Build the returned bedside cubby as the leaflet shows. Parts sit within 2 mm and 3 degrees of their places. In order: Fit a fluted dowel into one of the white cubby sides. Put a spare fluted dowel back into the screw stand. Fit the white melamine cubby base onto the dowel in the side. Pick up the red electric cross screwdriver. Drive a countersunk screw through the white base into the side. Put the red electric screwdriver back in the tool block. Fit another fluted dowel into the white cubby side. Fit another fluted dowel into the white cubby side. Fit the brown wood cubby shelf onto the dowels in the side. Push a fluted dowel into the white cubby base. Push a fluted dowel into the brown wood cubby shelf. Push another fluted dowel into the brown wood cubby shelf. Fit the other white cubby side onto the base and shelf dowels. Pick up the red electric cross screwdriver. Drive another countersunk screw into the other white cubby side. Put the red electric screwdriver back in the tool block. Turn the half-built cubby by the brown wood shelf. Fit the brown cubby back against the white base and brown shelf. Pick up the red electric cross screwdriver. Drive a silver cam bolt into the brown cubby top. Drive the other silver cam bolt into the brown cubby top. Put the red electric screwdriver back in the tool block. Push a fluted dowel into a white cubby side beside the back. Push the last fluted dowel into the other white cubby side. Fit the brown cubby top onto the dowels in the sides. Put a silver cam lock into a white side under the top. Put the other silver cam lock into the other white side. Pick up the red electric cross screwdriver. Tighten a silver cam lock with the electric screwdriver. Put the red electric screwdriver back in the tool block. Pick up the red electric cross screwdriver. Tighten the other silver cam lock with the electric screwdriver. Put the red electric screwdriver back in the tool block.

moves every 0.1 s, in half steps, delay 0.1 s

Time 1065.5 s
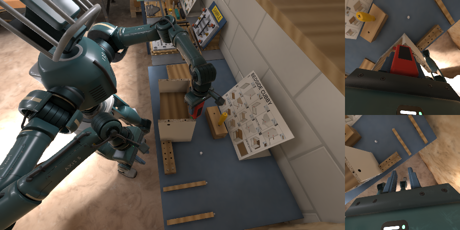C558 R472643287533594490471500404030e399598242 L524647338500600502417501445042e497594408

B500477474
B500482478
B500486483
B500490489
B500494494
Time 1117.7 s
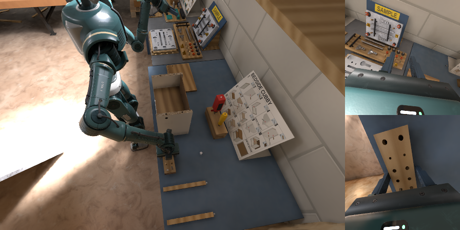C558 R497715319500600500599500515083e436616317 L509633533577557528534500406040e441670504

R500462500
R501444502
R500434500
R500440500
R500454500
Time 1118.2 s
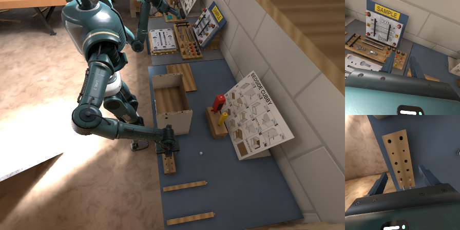C558 R497700319500600500599500515085e429613317 L509633533577557528534500406040e441670504

R500474500
R500490500
hold
hold
hold
R503494501500500500485
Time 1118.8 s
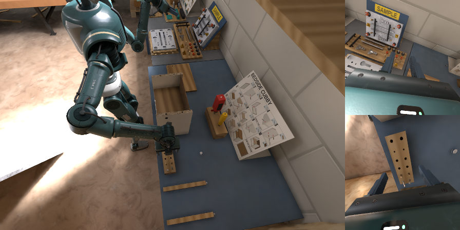C558 R497698319500600500599500515085e428613317 L509633533577557528534500406040e441670504

R506484504
R513464510e494504500
R520444518e500504500
R527424524e506500500
R533410528e514494499
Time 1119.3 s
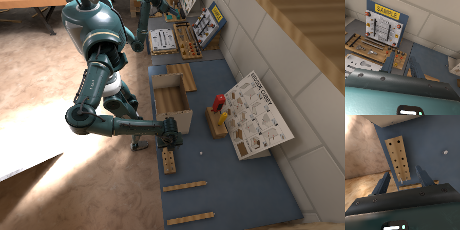C558 R501686322500600500599500515070e428613317 L509633533577557528534500406040e441670504

R536402531e521494498
R536402531e530500499
R537402533
R539406532
R546424540500498500500
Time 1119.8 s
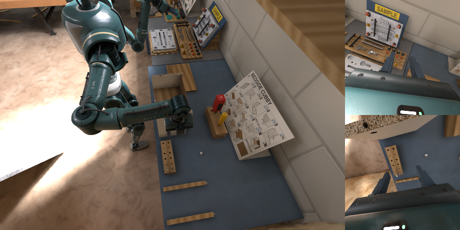C558 R510659331500600500599500515070e437612317 L509633533577557528534500406040e441670504

R556442549
R567466560
R576484567498498501500
R581496569
R582498571
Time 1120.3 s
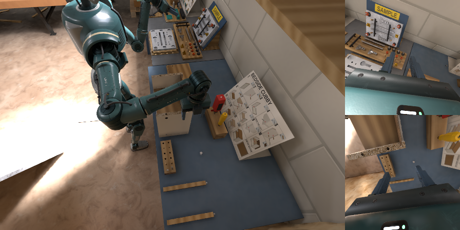C558 R528651347500600499599501517070e459609322 L509633533577557528534500406040e441670504

R583500573500498500500
R583502573e587490551
R583504573499498498500e585484557
R583506573
R580512571499498498500
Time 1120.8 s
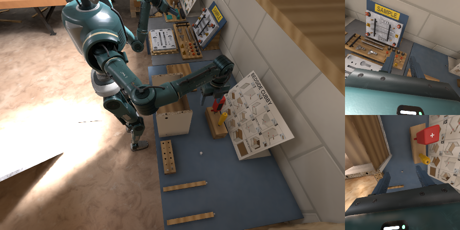C558 R553652369499600499598501519070e483606336 L509633533577557528534500406040e441670504

R579516568
R571516560499498498500
R557514551
R539508532499498498500
R522504517
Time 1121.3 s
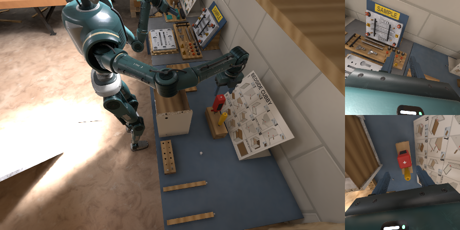C558 R567655383499600499598501520070e498606354 L509633533577557528534500406040e441670504

R509502505
hold
hold
R500504500
R501510502
R499520503498498501500
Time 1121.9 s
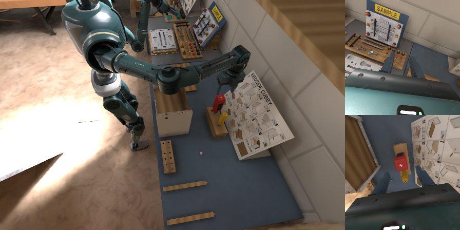C558 R568656383499600499598501520070e499607355 L509633533577557528534500406040e441670504

R500530504498496501500
R500542504498496501500
R499550503498496501500
R498554501
R499556498
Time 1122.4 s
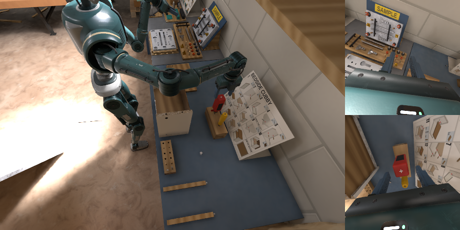C558 R568668384499600497597502523070e499611356 L509633533577557528534500406040e441670504

R499558498e501518502
R499558498e504514505
R499552498
R499546498500500500460
R500528500500500500460
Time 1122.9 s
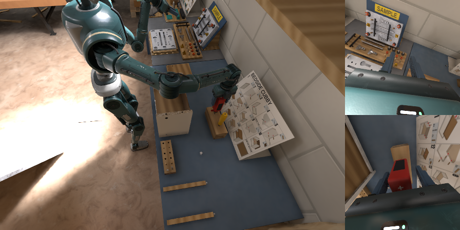C558 R568683384499600497597502523064e500616357 L509633533577557528534500406040e441670504

R500514500500500500460
R500504500500500500465
hold
hold
hold
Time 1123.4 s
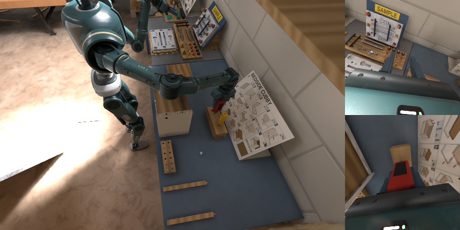C558 R568684384498600497597502523042e500617357 L509633533577557528534500406040e441670504

R501498502
R501490502
R503472501
R503450501
R501438502
R501432504
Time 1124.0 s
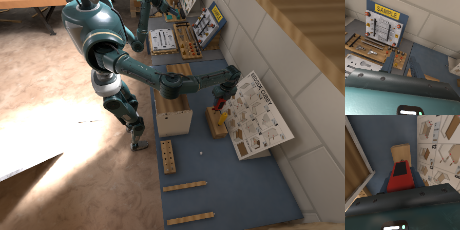C558 R568678384498600497597503523042e500614356 L509633533577557528534500406040e441670504

R501426502501500497500
R499426503
R493426499501500493500
R487424499502500488500e482470471
R477420496502500484500e467470455
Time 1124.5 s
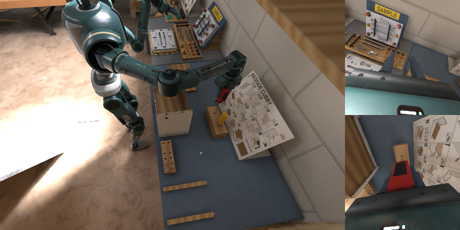C558 R567658384503600498597498524042e497607352 L509633533577557528534500406040e441670504

R470418495503500480500e460476449
R467422494505500474500
R465430494506500472500
R464440495505500470500
R460450497506500467500
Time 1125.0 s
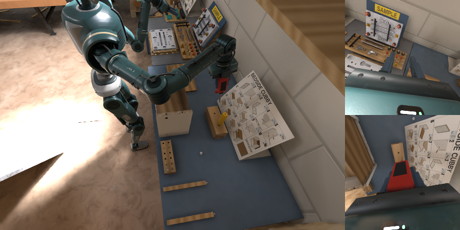C558 R559638382526597501594475523042e484604337 L509633533577557528534500406040e441670504

R460454497507500463500
R459456495505500464500
R462458496506500467500
R464462497505498470500
R473472498504498477500
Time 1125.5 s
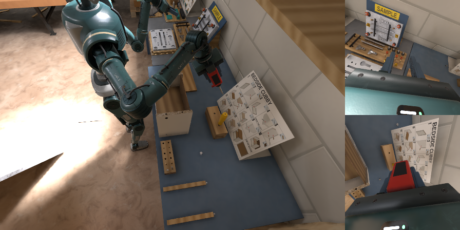C558 R548626381556583506581444520042e467607325 L509633533577557528534500406040e441670504

R484482498501500487500
hold
hold
hold
R498498501
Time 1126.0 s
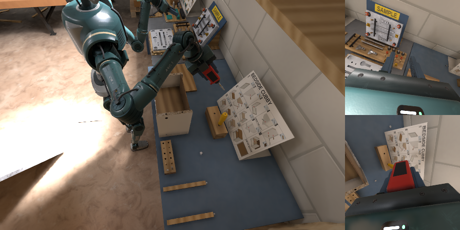C558 R545623380562578507576438520042e464607324 L509633533577557528534500406040e441670504

hold
hold
R496502495
R490506487501502502500
R477514468500504506500
R463522450497508510500
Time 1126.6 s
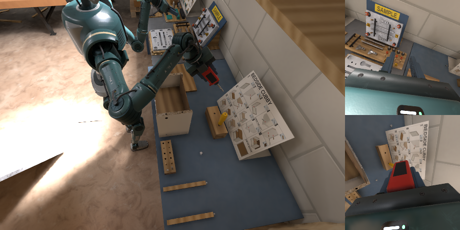C558 R543625377561579506577439519042e461608322 L509633533577557528534500406040e441670504

R450530434497512514500
R443536422498512518500
R438540415497512519500e428520486
R436542414497514519500e426522486
R436540414497514519500e428516492
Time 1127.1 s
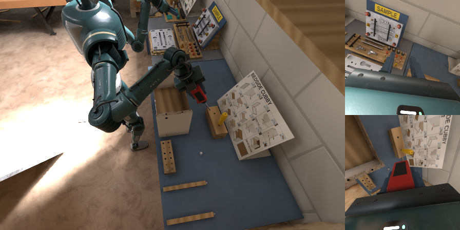C558 R526636353547588496588454510042e443613318 L509633533577557528534500406040e441670504

R436540414496514521500e429512494
R438540415497514520500e435512498
R436542416497514519500e436510502
R436540414495514519500e441506504
R436538414495514519500e447504506
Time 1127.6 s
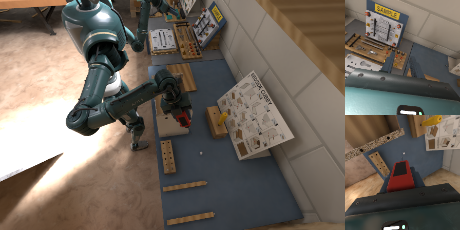C558 R511647332531595489595469500042e425615317 L509633533577557528534500406040e441671504

R438540415497514519500
R440540420497512519500
R452542433497510514500
R465540449497508510500
R481534469499506507500
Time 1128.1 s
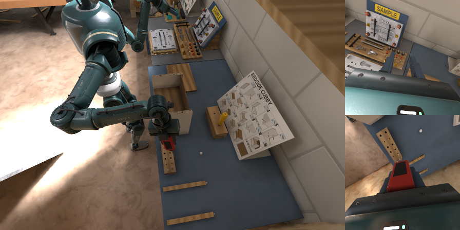C558 R497658312515598484598483491042e414615319 L509633533577557528534500406040e441670504

R494526485e498508501
R500516496e504508500
R500506500
R500500500
hold
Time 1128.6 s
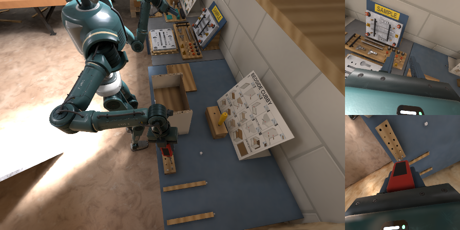C558 R497663310514598484598485490042e414615319 L509633533577557528534500406040e441670504

R500498500
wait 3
R499500498498500501500
R500502494499500503500
R501504491
R501512491
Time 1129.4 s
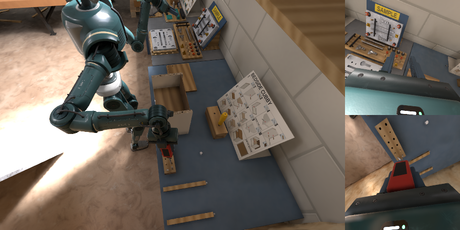C558 R497664309512598483598486490042e415615319 L509633533577557528534500406040e441670504

R501518493
R502520495
R501518497
R500510500
R500502500
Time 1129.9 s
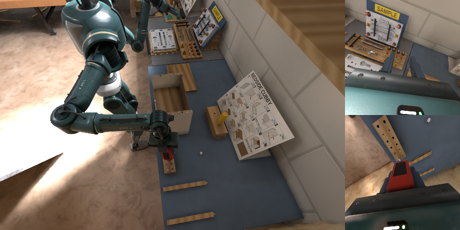C558 R497669308512598483598486490042e415615319 L509633533577557528534500406040e441670504

hold
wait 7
R502500499
R502504499
R502510499
R502512499
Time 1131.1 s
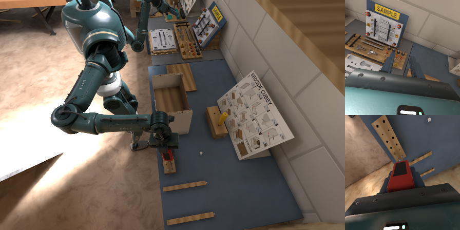C558 R498670307513598483598486490042e416615319 L509633533577557528534500406040e441670504

R499510498
hold
hold
hold
hold
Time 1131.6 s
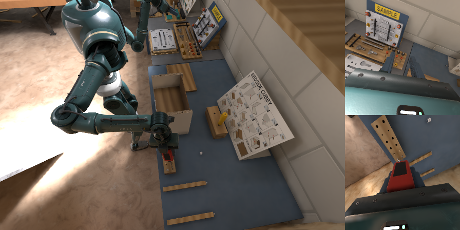C558 R498670307513598483598485490042e416615319 L509633533577557528534500406040e441670504

R499502498
R499498498
R498490501
R497480503
R497472503e498504501
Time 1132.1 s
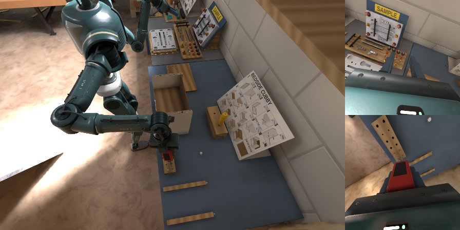C558 R497669307512598483598486490042e415615319 L509633533577557528534500406040e441670504

R499468503
R501470502
R498474501
R498484501
R500492500
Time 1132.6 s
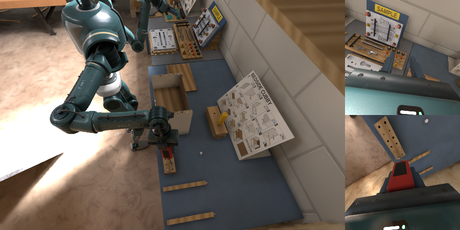C558 R497662308512598483598486490042e415615319 L509633533577557528534500406040e441670504

hold
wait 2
R500496500
R501490502
R501480502
R503470503
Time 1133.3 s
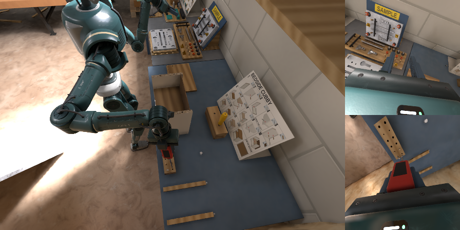C558 R497660308512598483598486490042e415614319 L509633533577557528534500406040e441670504

R513462506501500502500
R524460512
R545468521503500503500e555496491
R566476530504500505500e576498491
R584484538507500506500
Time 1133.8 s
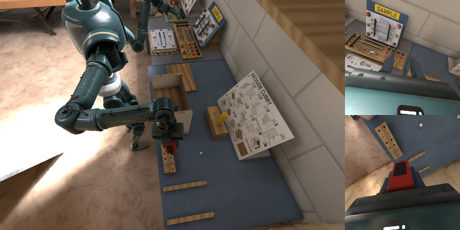C558 R504652311510598485599488490042e428613317 L509633533577557528534500406040e441670504

R593492545507500506500
R598494545507500506500
R598494547506500504500
R596494548506500504500
R595494548506500504500 L499504498
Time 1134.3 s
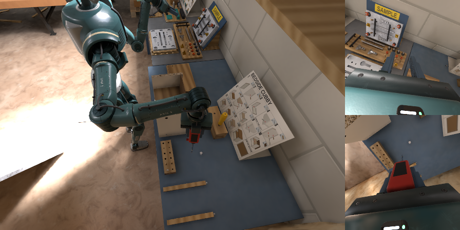C558 R533651325504600493599496489042e457609321 L509633533577557528534500406040e441670504

R582494555506500504500 L498518490499502503500
R566494564506500504500 L498534479499506507500
R544494577 L496556467498508512500
R522496588 L493576455497510514490
R503496600500500500500 L492590447498514516500e442538506
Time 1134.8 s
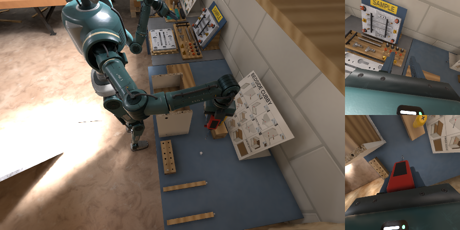C558 R548650344500600497599499489042e475608330 L508645526574563523529501404039e434675500

R493498606e520494513 L492596443498514518500e437536536
R488498610 L492600443497514519500e440530522
R486496611 L492600441497516519500e444522499
R487498608 L491598439497516519500e450518498
R487498608 L492598441497514519500
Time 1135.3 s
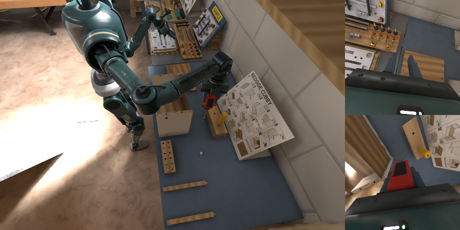C558 R545650374500600497599500489042e482607335 L506671510565575512515503401030e418683503

R488498610 L492598443497514519500e461512500
R488496610502500499500 L492596443496514517500e468510500
R488498610 L490594444496514517500e477506511
R485500609 L489590446497514519500e484504519
R485506607 L491574456497512514500
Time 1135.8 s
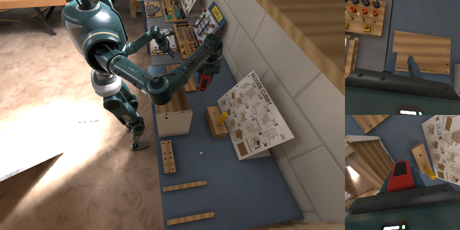C558 R541650404500600497599500489042e494606347 L504697494552585502502501400030e411685505

R484512605 L496556467497508510500
R481518604 L496534478499506507500
R480524601e534500564 L499514492
R480530596 L499504498
R482532585
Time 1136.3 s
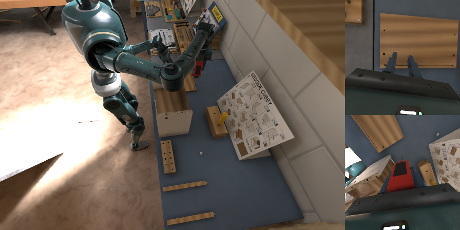C558 R536656429500600497599500489042e504607365 L504706489547588499498500400030e410686504

R485534564
R489534543
R494528524
R497520510
R499510503
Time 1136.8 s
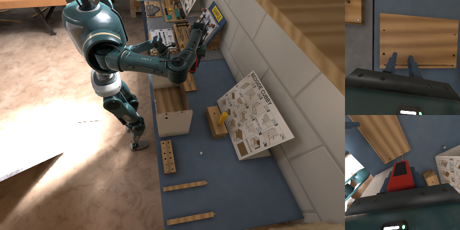C558 R533665442499600498599500488042e507611373 L503705489547588499498500400030e410686504

R500504500
hold
L500500500
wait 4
L497498499
hold
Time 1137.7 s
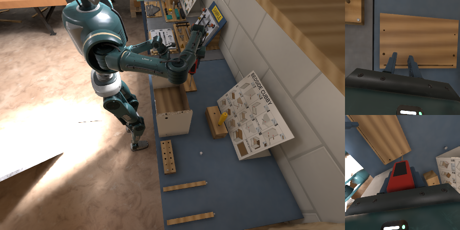C558 R533666442499600498599500489042e507611373 L503705489547588499498500400030e410686504

hold
hold
R499500503 L500508500
R497502503 L501516497
R495504504499500498500 L501528497
R493508505 L500538496
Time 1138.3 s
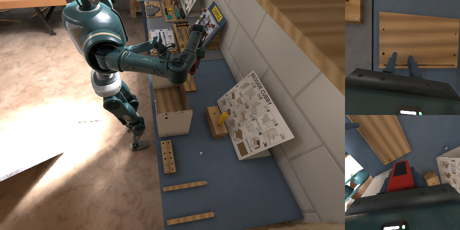C558 R533666443500600498599500488042e507612373 L503708489547588499498500400030e409686504

R493516505 L499542496
R497520503 L499540498498502501500
R499518503 L500530500
R500514500 L500522500500500500500
R500508500 L500512500
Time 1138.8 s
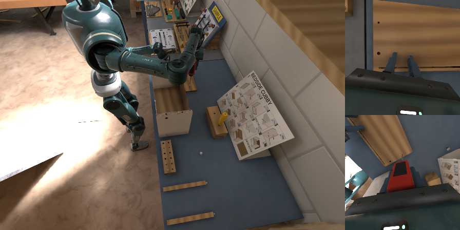C558 R532671444500600498599499489042e507614374 L504717488548588498497500400030e406687504

hold
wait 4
R502498499
hold
hold
R503498501
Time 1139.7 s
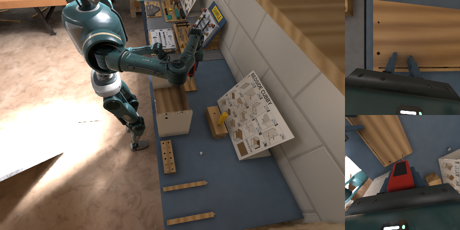C558 R532672443500600498599499488042e507614374 L504717488548588498497500400030e406687504

hold
hold
R500502500
R500506500
R502510499
R503510501
